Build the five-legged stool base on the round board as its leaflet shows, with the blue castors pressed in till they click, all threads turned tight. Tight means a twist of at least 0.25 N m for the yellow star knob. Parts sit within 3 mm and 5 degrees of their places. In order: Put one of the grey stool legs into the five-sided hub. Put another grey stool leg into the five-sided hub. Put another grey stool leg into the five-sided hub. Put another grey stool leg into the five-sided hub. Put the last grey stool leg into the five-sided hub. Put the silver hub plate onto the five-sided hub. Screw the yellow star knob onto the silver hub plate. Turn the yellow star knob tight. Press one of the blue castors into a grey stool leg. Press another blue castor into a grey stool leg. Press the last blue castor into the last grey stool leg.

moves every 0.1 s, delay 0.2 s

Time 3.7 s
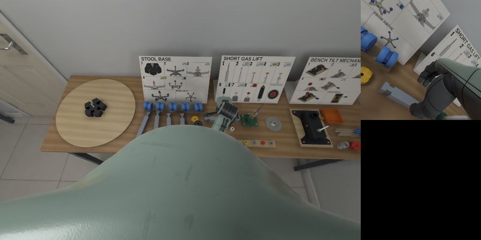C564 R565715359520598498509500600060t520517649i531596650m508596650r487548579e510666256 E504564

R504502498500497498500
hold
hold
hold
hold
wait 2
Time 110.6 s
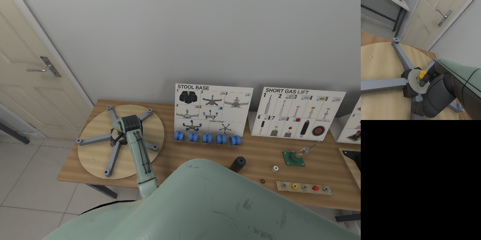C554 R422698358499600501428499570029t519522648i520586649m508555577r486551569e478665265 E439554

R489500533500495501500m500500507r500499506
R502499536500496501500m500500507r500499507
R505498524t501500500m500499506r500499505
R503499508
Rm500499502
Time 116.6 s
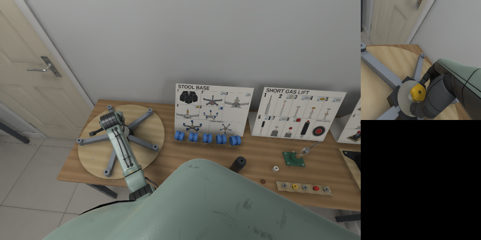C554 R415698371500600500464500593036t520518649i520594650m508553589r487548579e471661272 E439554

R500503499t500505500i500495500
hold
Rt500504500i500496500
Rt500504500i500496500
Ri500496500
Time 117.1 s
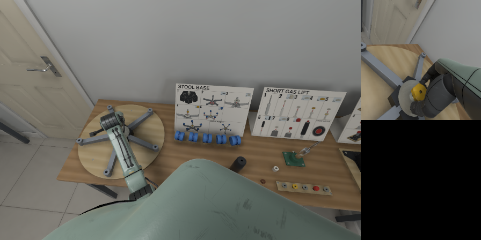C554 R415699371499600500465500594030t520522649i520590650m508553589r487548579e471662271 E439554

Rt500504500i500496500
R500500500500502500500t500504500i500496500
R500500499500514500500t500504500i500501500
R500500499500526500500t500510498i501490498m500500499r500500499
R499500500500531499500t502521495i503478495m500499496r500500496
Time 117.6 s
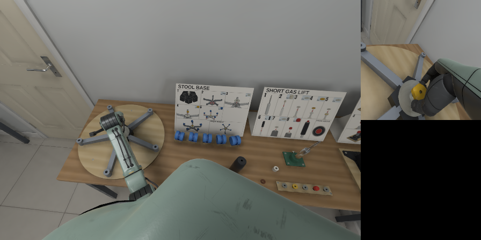C554 R415699371499600500469500595024t520526649i520586650m508553589r487549579e470662271 E439554

R499500500500533499500t504530491i505468490
R499499500500534499500m500500496r500500496
R499499500500536499500t504531491i504469490m500500496r500500497
R499499500500537500500t504530491m500500496r500500497
R500499500500537500500m500500496r500501497
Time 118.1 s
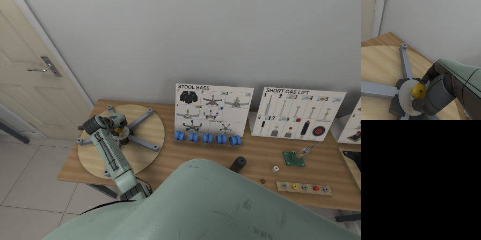C554 R415699371499600500529501596021t519529648i521585650m508552585r487549575e461658274 E439554

R500499500499537499500
R500499500499537499500m500500496r500501497
R500499500499536499500
R500499500499534499500m500501497r500501497
R500499500499531499500
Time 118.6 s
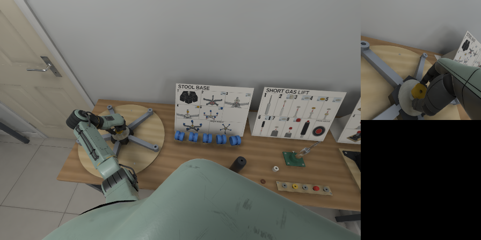C554 R415699371499600500584501555021t519529648i520584650m508552579r487550571e447645287 E439554

R500499499500526500500
R500499499500523500500t506531490m500501499r500501499
R500499499499521500500
R500499499499515500500
R500499498499507500500t509531491
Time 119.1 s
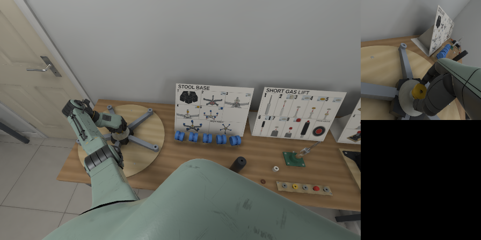C554 R415699371500600500600500506021t516529648i520584650m508554576r487551568e438627300 E439554

hold
R500499498
Rt510530491i505471491
Rt505515497i502486497
R500500499t499500500i499500500
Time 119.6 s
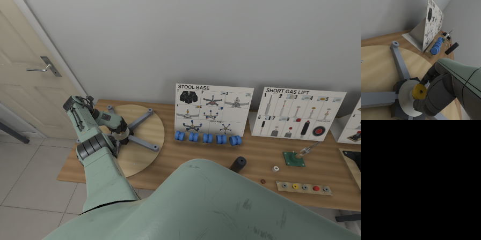C554 R415699371500600499600500497022t516528648i521584650m508554576r487551568e437623302 E439554

R500500500500496500500t499499500i498500500
R500500500500488501500i499501500
R499499499501483501500t500500499
R500499498501482500500t500499500i500501500
R500499499501480500500t500494500i500505500m500500501r500499501
R500499500500475500500t502490500i500509499m500499506r500498506
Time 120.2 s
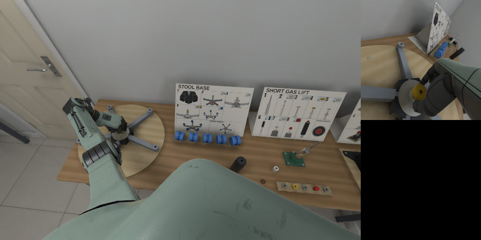C554 R415699371499600500599501515025t516526648i520587650m508554576r487551568e441634295 E439554

R500500500500470500500t503492500i500508500m500500507r500497508
R500500500501466500500t503497500i500503500m500500507r500498508
R500500499501463500500i500499500m500500507r500499506
R500500499501462500500m500499506r500500504
R501501500501461500500
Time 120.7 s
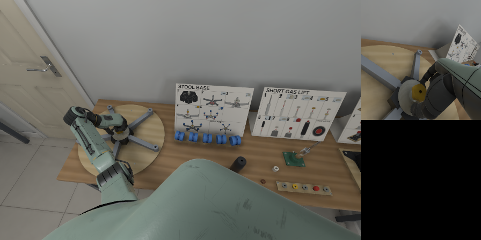C554 R415698371500600499577501564038t518518648i520595650m508554584r487548576e452650282 E439554

R501501500501461501500
R500500500500462501500m500500501
R500500500501466501500
R500500501501479501500
hold
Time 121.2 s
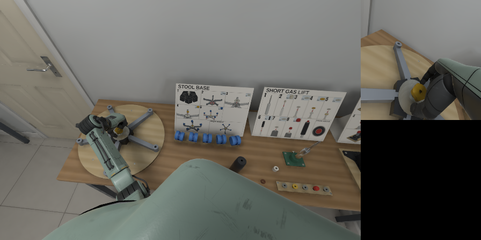C554 R415698371500600500515500599036t519518648i520594650m508553589r487548579e465660272 E439554

Rt501500500
hold
Rt501501500i500499500
Rt500505500i500496500
R501501500
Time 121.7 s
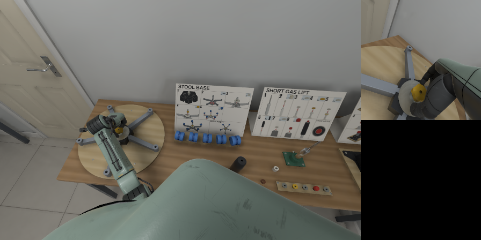C554 R415698371500600500503500600036t520518648i520594650m508553589r487548579e466660271 E439554

Ri500496500
Rt500503500i500496500
Rt500503500
Rt500503500i500496500
Rt500503500i500497500
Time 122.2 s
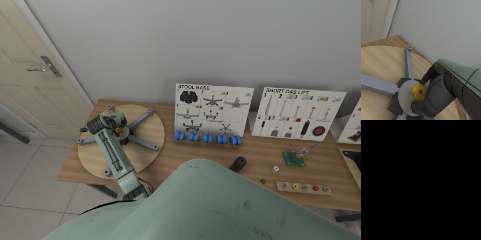C554 R415699371500600500503500600028t519524648i520588650m508553589r487548579e467661271 E439554

R500500500500502500500t500503500i499500500
R500500500500515500500t500499500
R499500500500529500500t501510498i501489498m500500499r500500499
R499500500500535500500t502522495i504478495m500499496r500500497
R499500500500535500500t503531491i505469491r500500496
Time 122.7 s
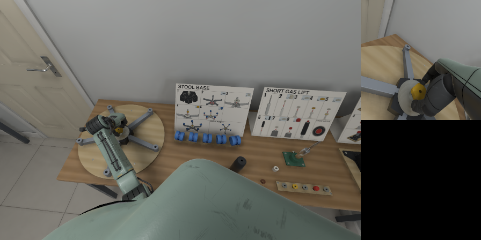C554 R415699371499600500518500598025t519526649i519587650m508553589r487548579e463659273 E439554

R500500500499536499500i504471491m500500496
R501499499499536499500t511531492i503471491m500500496r500500497
R501499498499537499500t514531492m500500496r500500497
R501499498499535499500t516531491m500500496r500500497
R500499499500489500500t518531492m500500496r500501497
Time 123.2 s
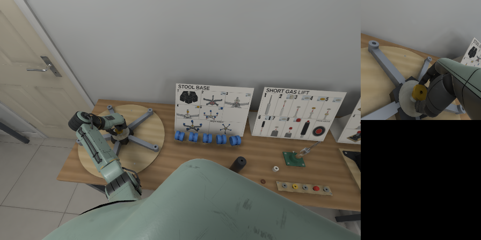C554 R415699371499600501575500566021t510528647i523584650m508552583r487548574e450648283 E439554

R499499501t519531491m500500496r500501497
hold
Ri503472491m500501498r500501497
hold
R497499503501504500500
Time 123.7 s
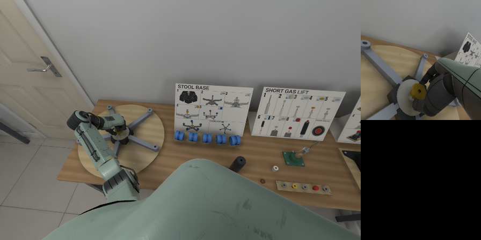C554 R415699371499600500573500569021t517528648i521584650m508552578r487549570e451651282 E439554

R498499502501513501500t512531491m500501499r500502499
R497499503500520501500
R497499503500523500500
R498499503500520500500t517531491
R498499503500512500500
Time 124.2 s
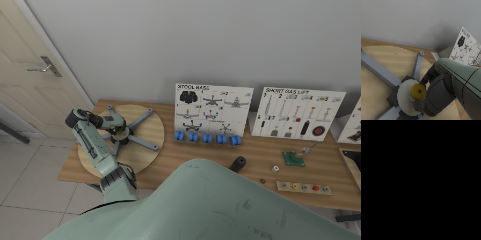C554 R415699371499600500585501552021t512529648i520584649m508554576r487552567e447645287 E439554

Rt522531491i504473492
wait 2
R498498503t514519496i502483496
Rt502503500i500497500
Rt500499500i499500500
R498498503i500501500
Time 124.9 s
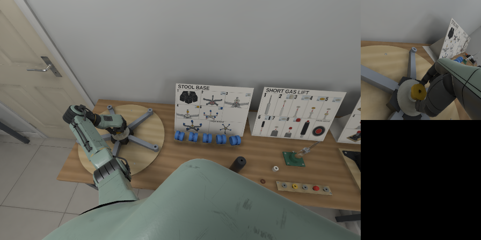C554 R416699371500600500591500541021t510529647i520584650m508554576r487552567e445643289 E439554

R498495502t501500500
R499491501t501500500i501500500
R499482500t501496500i500503500
R500474499t505490500i500508499m500499505r500498505
R500469499t507489501i500512500m500498509r500499506
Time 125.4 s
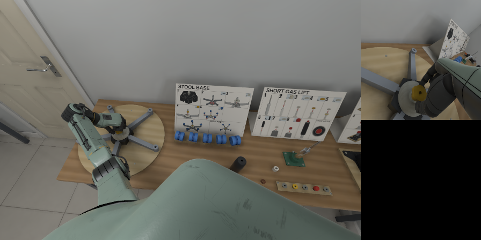C554 R415696371499600501592500539025t510527648i520587650m508554576r487552567e445641290 E439554

R500470500t507489501i500512500m500498509r500499506
R500476500i499507501m499500507r500499506
R501485500t502497500i499502500m499501505r500498505
R500493500t502499500r500498505
R500498500500500500500i500499500m500500502
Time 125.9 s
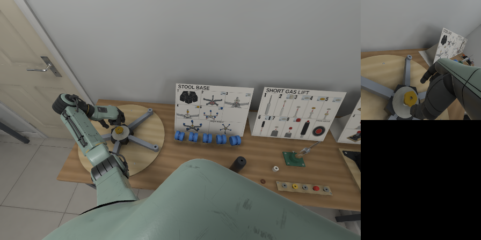C554 R415681371499600501592501539045t518513649i520601650m508552587r487550576e444640291 E439554

hold
hold
hold
Rt500497501i501504501m500500505
Rt500490501i504511501m499502524
Rt500481500i506520500m499526549
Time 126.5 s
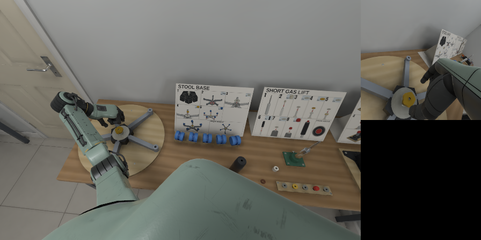C554 R415680371499600501592501539046t519512649i519601650m508552590r487548579e444640291 E439554

Rt500481499i507519499m500564553
Rt500485498i507511499m501562534
Ri506505498m502545511
Ri503503499m501521500
hold
